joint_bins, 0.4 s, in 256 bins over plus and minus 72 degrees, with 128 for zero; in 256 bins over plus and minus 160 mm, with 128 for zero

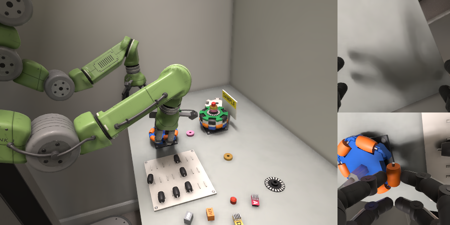R joints -10 -24 67 63 155 136 -108, 420 -31 71, -12 40 -91, -30 -89 -35, 14, tips 18 -14 147, 18 15 146, -18 9 144, -18 -9 145. L joints 17 -28 62 74 127 139 75, 412 297 47, 0 -1 -100, -81 58 0, 123, tips 18 70 147, 18 -69 147, -18 -69 147, -18 69 147. Torso joints 719. Base. Camera 285 -613 513, 24 83 -51, 94 -33 -10

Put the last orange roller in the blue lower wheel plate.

127 135 126 118 130 130 108 0 128 128 128 128 128 128 128 128 128 128 128 128 128 128 128 128 128 128 128 247 128 128 128 128 128 128 128 128 128 128 128 128 128 128 128 128
